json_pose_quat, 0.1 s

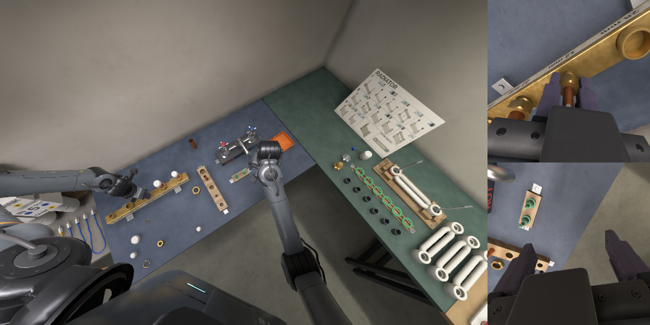R 462 33 232, 0 0 -100, 0 -100 0, 94. L 168 546 82, 0 0 -100, -17 99 0, 24. Base. Head 22 69. Camera 212 21 945, 34 14 -93, 37 -93 0
{"right": {"position": [0.462, 0.033, 0.232], "rotation": [0.000, -1.000, 0.000, 0.000], "gripper": 0.094}, "left": {"position": [0.168, 0.546, 0.082], "rotation": [0.000, 0.086, -0.996, 0.001], "gripper": 0.024}, "base": [0.000, 0.000, 0.000], "head": [0.382, 1.199]}

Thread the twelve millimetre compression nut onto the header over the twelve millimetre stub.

{"left": {"position": [0.167, 0.547, 0.082], "rotation": [0.000, -0.178, -0.984, 0.001], "gripper": 0.001}, "head": [0.384, 1.199]}
